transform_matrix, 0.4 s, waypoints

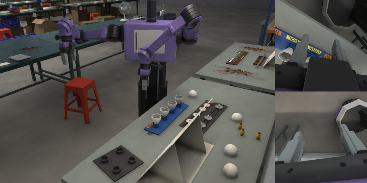R 310 -470 328, 0 0 -100, -97 24 0, 75. L 261 -4 166, 0 0 -100, -100 4 0, 50. Base. Camera 1578 197 770, -89 -17 -43, -18 98 -1
right matrix: -0.241 -0.971 0.004 0.310 -0.971 0.241 -0.002 -0.470 0.001 -0.004 -1.000 0.328; gripper: 0.075
left matrix: -0.040 -0.999 0.002 0.261 -0.999 0.040 0.001 -0.004 -0.001 -0.002 -1.000 0.166; gripper: 0.050
base: 0.000 0.000 0.000

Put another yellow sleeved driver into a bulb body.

left matrix: -0.040 -0.999 0.002 0.272 -0.999 0.040 0.001 0.014 -0.001 -0.002 -1.000 0.163; gripper: 0.056
base: 0.000 0.000 -0.001
